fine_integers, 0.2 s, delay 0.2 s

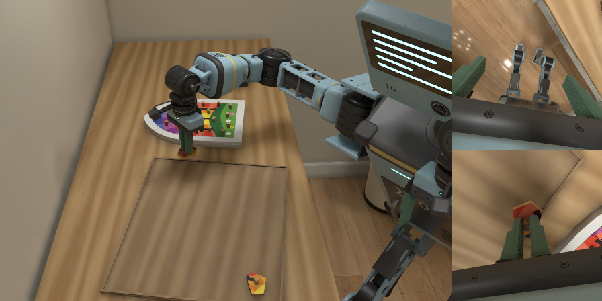R 346 -612 79, 0 1 -100, -5 -100 -1, 11. L 350 107 289, 0 0 -100, 0 -100 0, 110. Base. Camera 1004 322 915, -52 -61 -60, -76 66 -1
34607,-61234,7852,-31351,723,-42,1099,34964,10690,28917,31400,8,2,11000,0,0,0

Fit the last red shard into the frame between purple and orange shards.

28999,-69903,7851,-31247,-3477,-33,675,34974,10696,28929,31406,8,4,11000,-3,-2,0
